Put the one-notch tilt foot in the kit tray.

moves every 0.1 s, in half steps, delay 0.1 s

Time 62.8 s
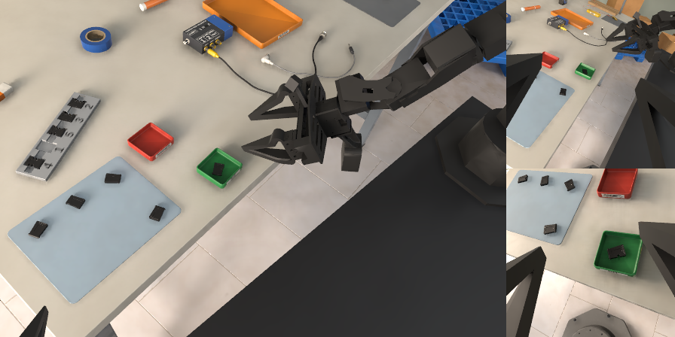C554 R510621350418556509514505599066 L457587276530514594595488471066

hold
hold
hold
hold
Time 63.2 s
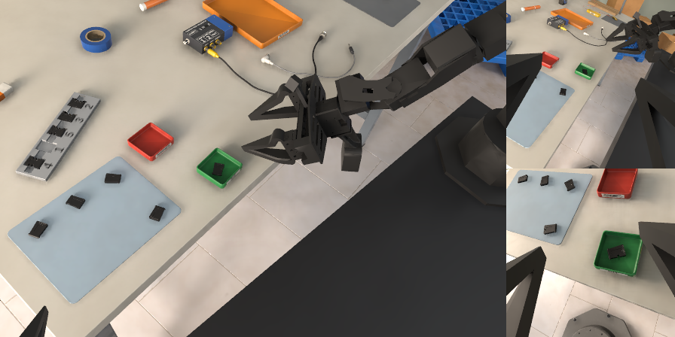C554 R510621350418556509514505599066 L457587276530514594595488471066

done
